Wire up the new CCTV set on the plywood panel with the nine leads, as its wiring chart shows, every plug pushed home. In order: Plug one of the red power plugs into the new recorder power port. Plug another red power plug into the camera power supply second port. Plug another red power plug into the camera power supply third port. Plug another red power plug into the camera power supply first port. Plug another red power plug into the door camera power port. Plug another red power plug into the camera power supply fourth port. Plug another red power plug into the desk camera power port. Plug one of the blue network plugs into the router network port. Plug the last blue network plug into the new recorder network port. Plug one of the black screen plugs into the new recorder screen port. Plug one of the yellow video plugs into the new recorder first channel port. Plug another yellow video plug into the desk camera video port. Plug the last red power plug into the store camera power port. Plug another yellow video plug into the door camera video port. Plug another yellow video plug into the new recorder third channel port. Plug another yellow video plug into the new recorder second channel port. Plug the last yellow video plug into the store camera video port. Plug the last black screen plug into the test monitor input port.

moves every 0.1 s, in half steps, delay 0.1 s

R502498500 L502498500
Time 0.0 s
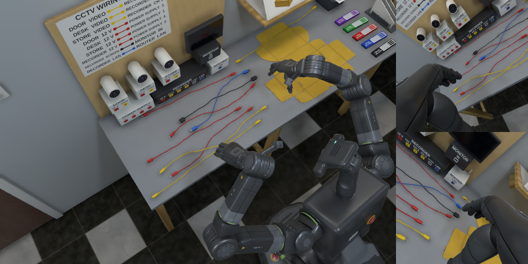C563 R574792457500600500439500579096t515488623i521606624m504606625r487607622l472604602e651791447 L520777363500600500561500420096t515512623i521394624m504394625r487393622l472396602e506783296

Lm500502500
Li498500500m500519499r500511501l500502501
Li496500500m500544485r500542494l502524507
R504498498 Li495500500m502554462r502563467l506554496
Lm502540457r503550448l507560468
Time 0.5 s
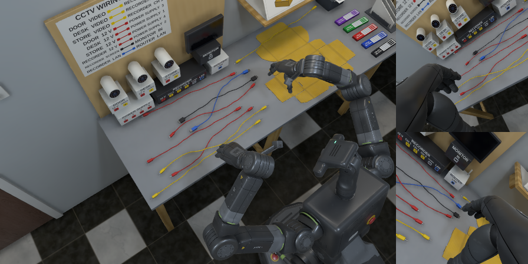C563 R574792457500600500439500579096t515488623i521606624m504606625r487607622l472604602e650791447 L520777363500600500561500420085t515512623i518395624m504429617r487424619l473412608e506783296

Li498500500m502516470l505537455
Ll501510466
Lm500501494l500500486
Lm500500496r500499495l500499494
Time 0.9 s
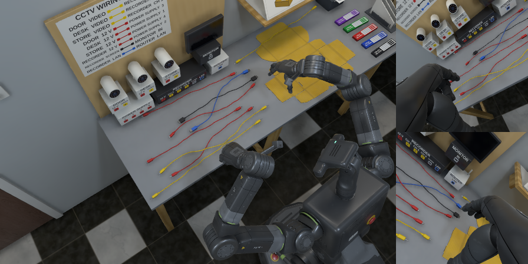C563 R574792457500600500439500579096t515488623i521606624m504606625r487607622l472604602e651791447 L520777363500600500561500421072t515512623i515395624m506456578r490461571l478462564e506783296

Lm500500497
L502496504502502502500r500500498
L501496512504502506500r500500499
L498498520507504507500
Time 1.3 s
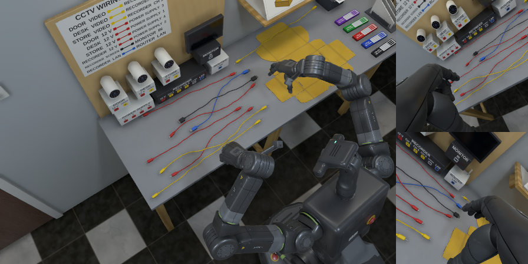C563 R574792457500600500439500579096t515488623i521606624m504606625r487607622l472604602e651791447 L520777364499600501560501420072t515512623i515394624m506456575r490460567l479461560e506783296

L496498528507506511500
L495494537511510515500
L494492545514512519500e498502506
L492492551516514521500e498502506
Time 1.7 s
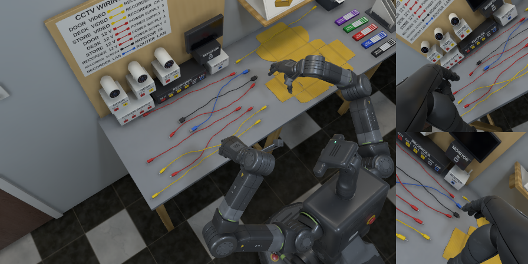C563 R574792457500600500439500579096t515488623i521606624m504606625r487607622l472604602e651791447 L518777371491599508555512417072t515512623i515394624m506456575r490460566l479461560e505784297

L491490557516516527500e497504508
L491486563519518531500e495506512
L493482569521522536500e495508514
L498480570521526542500e495510514
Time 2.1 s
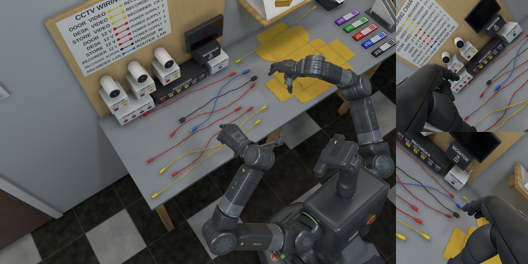C563 R574792457500600500439500579096t515488623i521606624m504606625r487607622l472604602e651791447 L515774384473594521540531414072t515512623i515394624m506456575r490460566l479461560e505784299

L502478572522528546500e495510514
L510472573522530552500e495508516
L520468575523532558500e493510519
L532468572523536562500e494514521
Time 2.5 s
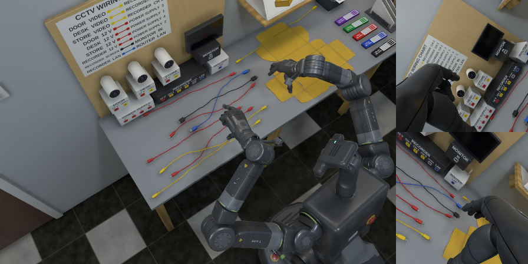C563 R574792457500600500439500579096t515488623i521606624m504606625r487607622l472604602e651791447 L515769401450575543507553415072t515512623i515394624m506456575r490460566l479461560e504785303

L546470569524538568500e491518519
L559472565524540574500e491518519
L577474558524542576500e494514521
L592480549524544580500e494516523
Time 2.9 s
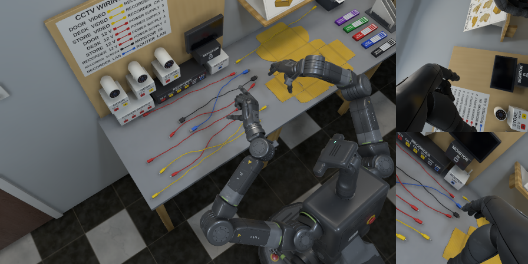C563 R574792457500600500439500579096t515488623i521606624m504606625r487607622l472604602e651791447 L524761416436537568457556429072t515512623i515394624m506456575r490460566l479461560e503788307

L607484538529546586500e492522525
L616484525533544592500e494518525
L623482512538542597500
L622478500544536601500
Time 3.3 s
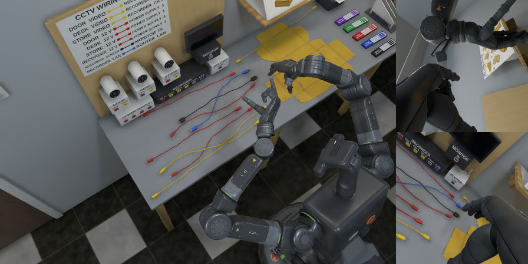C563 R574792457500600500439500579096t515488623i521606624m504606625r487607622l472604602e651791447 L547756424455483588412524459072t515512623i515394624m506456575r490460566l479461560e502790312

L615482489548528598500
L613492483552524598500
L611506479554522598500
L606524475554520598500
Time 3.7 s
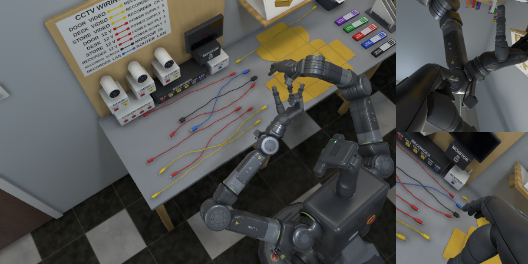C563 R574792457500600500439500579096t515488623i521606624m504606625r487607622l472604602e651791447 L573752422502437578408468476072t515512623i515394624m506456575r490460566l479461560e502792319

L596540476554520596500
L586556477552518594500e505510540
Re498502502 L575570482552518592500e505516540
Re498502502 L561582487549516590500e507514538
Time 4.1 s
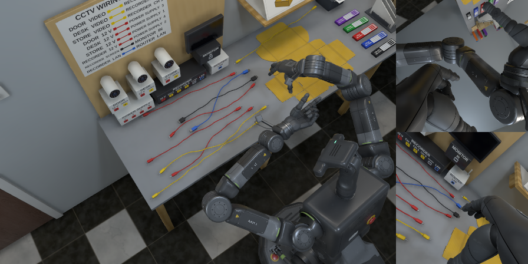C563 R574792457500600500439500579096t515488623i521606624m504606625r487607622l472604602e651791447 L595762416558434547444425465072t515512623i515394624m506456575r490460566l479461560e504794326

L548586492547516589500e509512535
L534586497547514585500e509512533
L521582506545512581500e509510531
L507576515542510577500e509512531
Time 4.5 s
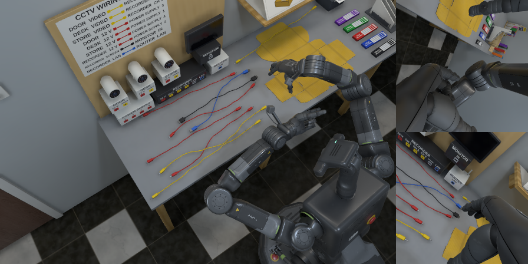C563 R574792457500600500439500579096t515488623i521606624m504606625r487607622l472604602e651791447 L605782414594471521489420441072t515512623i515394624m506456575r490460566l479461560e505796333

L496566522540508573500e513506531
L490556525537506567500e510508527
L484548527535504563500e512506527
L480538530533502558500e510510525
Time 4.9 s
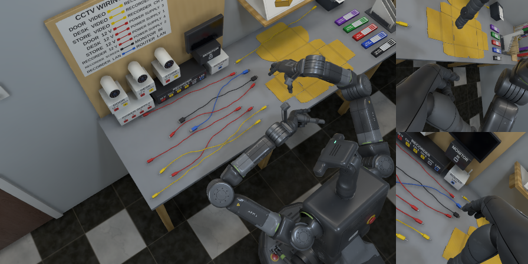C563 R574792457500600500439500579096t515488623i521606624m504606625r487607622l472604602e651791447 L604798419598517513521444420072t515512623i515394624m506456575r490460566l479461560e507798340

L476532532528500554500e510508523
L474526532524500550500e508506519
L472518530522500544500e509502517
L474514526519498539500e505510516
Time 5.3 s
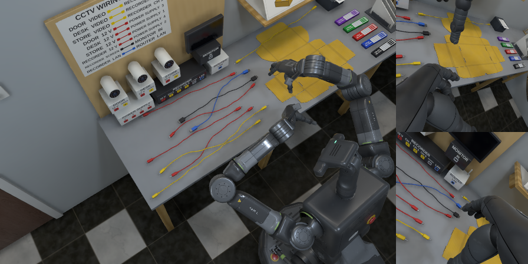C563 R574792457500600500439500579096t515488623i521606624m504606625r487607622l472604602e651791447 L598806426585550519536472411072t515512623i515394624m506456575r490460566l479461560e509799344

L476510522517498535500e507508515
L480508520515498531500e507506513
L483504515512498525500e505504510
L485502511510496519500e503506508
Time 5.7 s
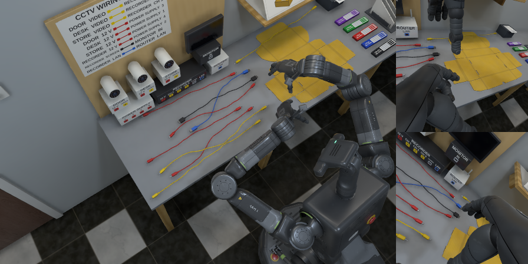C563 R574792457500600500439500579096t515488623i521606624m504606625r487607622l472604602e651791447 L592809432570566527542492409072t515512623i515394624m506456575r490460566l479461560e511800347

L489500509507496513500e502504506
L492498505505498510500e502502504
hold
hold
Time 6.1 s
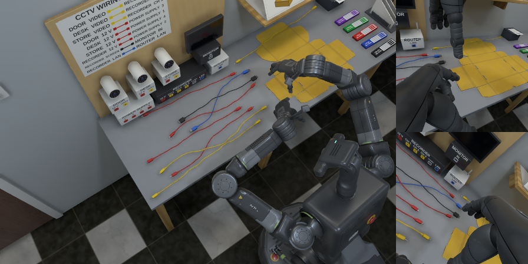C563 R574792457500600500439500579096t515488623i521606624m504606625r487607622l472604602e651791447 L590809434564571531544500410072t515512623i515394624m506456575r490460566l479461560e512801349

hold
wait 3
L502496496
hold
hold
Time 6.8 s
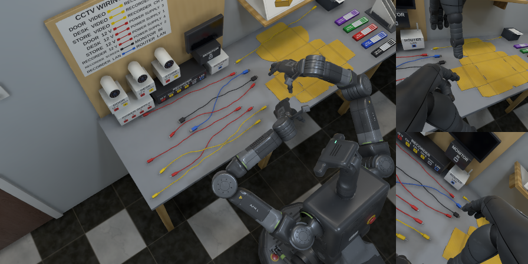C563 R574792457500600500439500579096t515488623i521606624m504606625r487607622l472604602e651791447 L590809433564571531544500410072t515512623i515394624m506456575r490460566l479461560e512801349

hold
R526498498496504506500e532500503
R554500498493508513500e577498510
R584502499489510519500e615498509
R600504498488512523500e631514506
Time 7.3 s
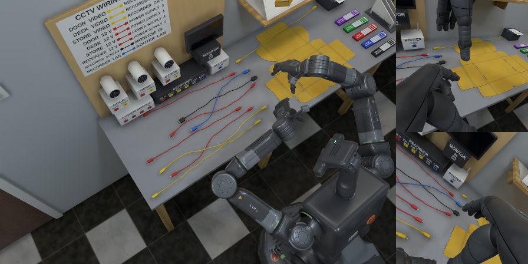C563 R579792457496600498442500581096t515488623i521606624m504606625r487607622l472604602e658791448 L589809433564571531544500410072t515512623i515394624m506456575r490460566l479461560e512801349

R610506499484514525500e629534502
R610508499484514525500
R606506498484514523500
R604504496486514523500
